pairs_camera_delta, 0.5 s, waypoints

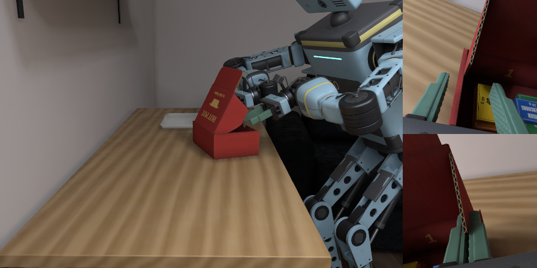R 56 -100 1533, -94 27 -22, -28 -21 94, 2. L 156 -48 1363, -87 46 -17, -30 -22 93, 50. Base. Camera 404, -1 -97 -24

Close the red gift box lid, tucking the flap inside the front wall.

R: position x=+0 y=+0 z=+0 rotation rx=-0.5 ry=+0.0 rz=+0.1 grip=-2 | L: position x=+3 y=-56 z=-60 rotation rx=-4.0 ry=+19.3 rz=-27.0 | base forward=+0 left=+0 turn_left=+0.0
